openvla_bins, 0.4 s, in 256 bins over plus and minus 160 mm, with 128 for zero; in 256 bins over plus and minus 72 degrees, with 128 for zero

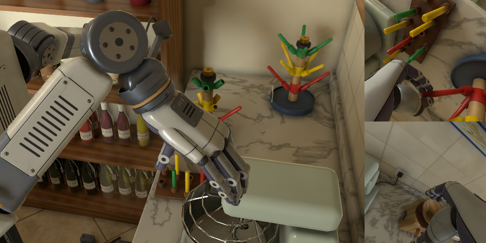R 24 74 565, 1 78 63, 93 22 -28, 96, tips 15 -12 123, 21 106 124, 4 106 125, -13 107 122, -28 104 102. L 55 6 1261, 68 2 74, -12 -98 13, 6, tips 15 -36 124, 23 -57 126, 6 -57 125, -10 -42 56, -22 -42 51. Base. Camera 969, -1 -78 -63

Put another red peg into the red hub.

128 128 128 128 128 128 255 128 128 128 128 128 128 128 128 128 128 128 128 128 128 128 129 128 132 128 128 128 0 129 121 125 128 131 126 127 132 126 128 128 128 128 128 128 128 128 128
